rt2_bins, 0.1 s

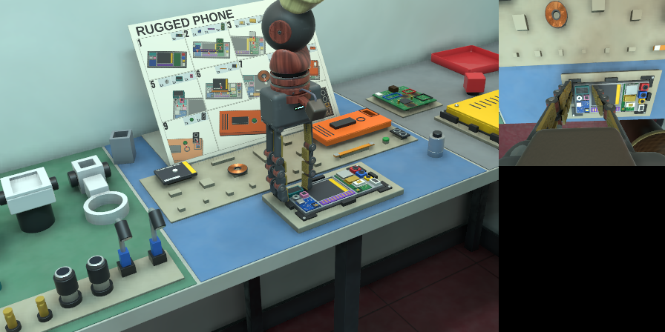R 400 427 37, -1 0 -100, 12 -99 0, 45. Camera -375 778 545, 83 -29 -48, -36 -93 -6

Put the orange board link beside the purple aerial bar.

0 128 127 132 128 128 126 225
